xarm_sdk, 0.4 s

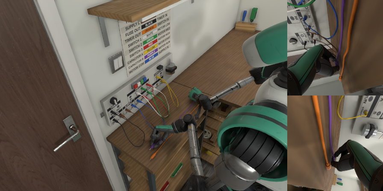R 455 -314 14, 7 -83 -55, 100 4 8, 0, tips 13 37 124, 16 59 126, 7 44 67, -9 40 59, -21 40 53. L 443 161 15, 4 83 -56, -100 0 -8, 0, tips 13 -36 124, 16 -57 126, 7 -44 67, -10 -40 60, -21 -39 54. Base. Camera 26 596 831, 56 -54 -63, -74 -66 -9
right.set_servo_cartesian([454.9, -313.6, 14.4, 172.0, 56.5, 85.5])
right.set_gripper_position(0)
right.move_thumb(13.1, 37.1, 124.5)
right.move_index(15.8, 58.6, 126.3)
right.move_middle(6.6, 43.7, 66.7)
right.move_ring(-9.5, 40.2, 58.7)
right.move_little(-21.0, 39.5, 53.3)
left.set_servo_cartesian([442.8, 160.8, 15.1, -172.3, 55.6, -83.6])
left.set_gripper_position(0)
left.move_thumb(13.5, -36.0, 124.4)
left.move_index(15.7, -57.4, 126.4)
left.move_middle(6.5, -43.7, 66.9)
left.move_ring(-9.7, -40.1, 59.5)
left.move_little(-21.1, -39.4, 54.0)
base.move(0.0, 0.0, 0.0)

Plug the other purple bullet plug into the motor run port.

right.set_servo_cartesian([458.7, -313.8, 52.1, 175.5, 58.2, 96.8])
right.move_thumb(15.0, 43.8, 122.5)
right.move_index(16.8, 50.2, 124.1)
right.move_middle(6.7, 44.8, 64.5)
right.move_ring(-10.4, 42.7, 57.7)
right.move_little(-21.3, 41.3, 53.0)
left.set_servo_cartesian([449.8, 138.1, 58.3, -175.4, 57.0, -97.7])
left.move_thumb(14.5, -41.8, 122.4)
left.move_index(16.7, -49.2, 123.4)
left.move_middle(6.5, -44.7, 64.2)
left.move_ring(-9.7, -42.2, 57.5)
left.move_little(-21.1, -40.4, 52.0)
base.move(0.1, 0.0, 0.0)
